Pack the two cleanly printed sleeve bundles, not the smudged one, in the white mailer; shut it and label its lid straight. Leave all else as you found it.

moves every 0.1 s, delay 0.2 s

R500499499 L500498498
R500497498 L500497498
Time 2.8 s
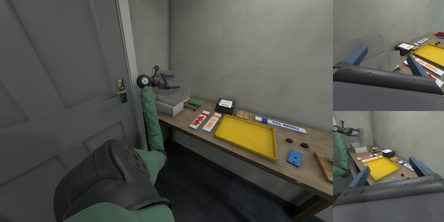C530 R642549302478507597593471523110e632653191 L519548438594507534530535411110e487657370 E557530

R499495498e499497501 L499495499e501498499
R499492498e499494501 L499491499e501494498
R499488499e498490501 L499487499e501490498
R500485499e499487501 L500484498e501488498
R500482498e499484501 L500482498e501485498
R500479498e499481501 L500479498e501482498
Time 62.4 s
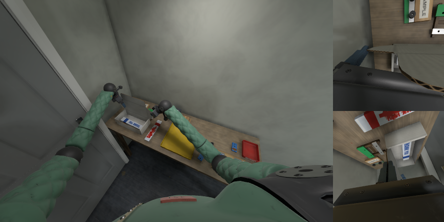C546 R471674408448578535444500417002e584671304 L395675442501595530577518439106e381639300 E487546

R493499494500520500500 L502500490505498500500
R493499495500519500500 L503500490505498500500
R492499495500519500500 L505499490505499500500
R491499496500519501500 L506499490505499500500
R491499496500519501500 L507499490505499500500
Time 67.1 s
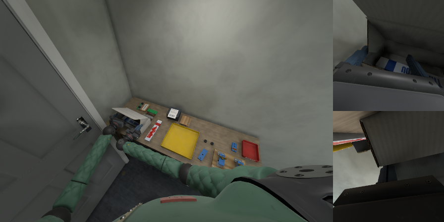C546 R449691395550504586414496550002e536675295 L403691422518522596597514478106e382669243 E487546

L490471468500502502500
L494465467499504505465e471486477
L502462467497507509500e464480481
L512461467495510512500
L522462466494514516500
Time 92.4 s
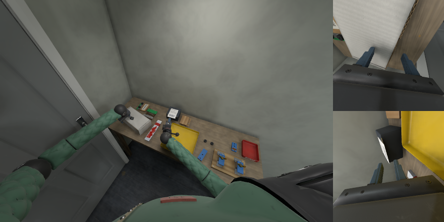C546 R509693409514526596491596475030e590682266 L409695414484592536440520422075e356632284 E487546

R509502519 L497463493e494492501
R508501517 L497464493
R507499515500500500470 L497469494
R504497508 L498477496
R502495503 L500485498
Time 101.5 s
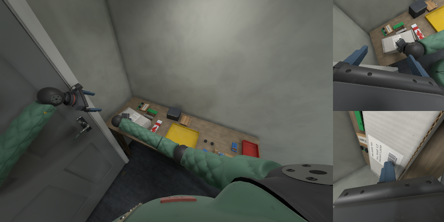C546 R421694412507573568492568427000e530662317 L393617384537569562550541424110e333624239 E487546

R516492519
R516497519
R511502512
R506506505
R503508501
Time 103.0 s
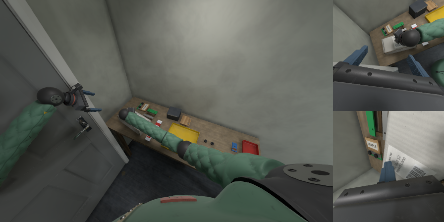C546 R431691426507574567492568427000e536660323 L393617383537569562550541424110e333624239 E487546

R501505499
hold
hold
hold
R501496499
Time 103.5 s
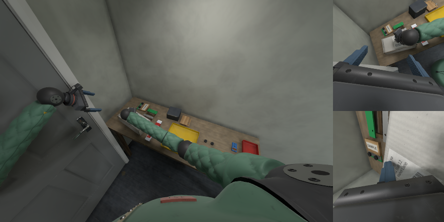C546 R432694428507573568492568427000e536660324 L393617383537569562550541424110e332624239 E487546

R502489498
R504477493501500501500e502497505
R507467487501500502540
R510463477502499503540
R513465469502499503540
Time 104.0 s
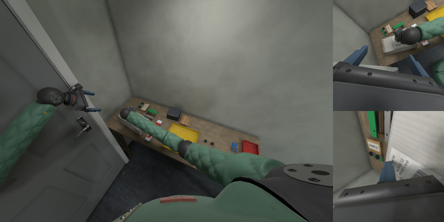C546 R432691427507573567492568427000e537660324 L393617383537569562550541424110e333624239 E487546

R514472460502499504540
R512477455502498504540
R509488449502499503500
R504497447
R496505446
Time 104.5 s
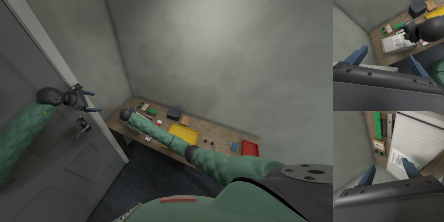C546 R437675412502571570490570429075e548666317 L393617383537569562550541424110e332624239 E487546

R490508449499500498500
R485504454498501496500
R482497462497502495500
R485492474497502496500
R491492485498502497500e480495503
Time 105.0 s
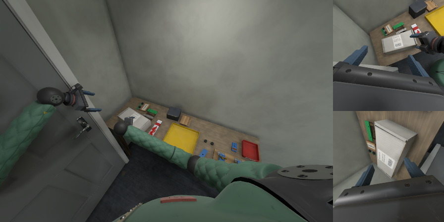C546 R435676384502571570490570429084e548673305 L393617384537569562550541424110e332624239 E487546

R497494493499501498500
hold
hold
hold
hold
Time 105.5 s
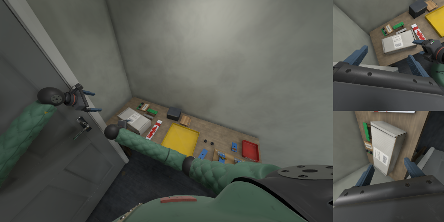C546 R431673377507573568492568427084e542672304 L393617384537569562550541424110e333624240 E487546

hold
hold
hold
hold
hold
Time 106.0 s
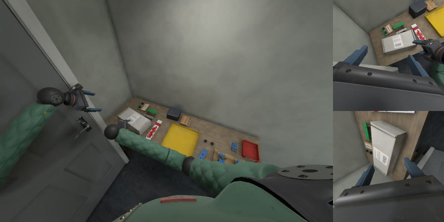C546 R430673377507573568492568427084e542672304 L393617384537569562550541424110e333624239 E487546

hold
hold
hold
hold
hold
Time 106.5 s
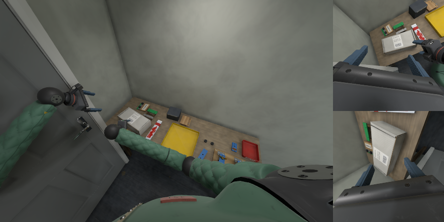C546 R430673377507573568492568427084e542672304 L393617384537569562550541424110e333624239 E487546

done
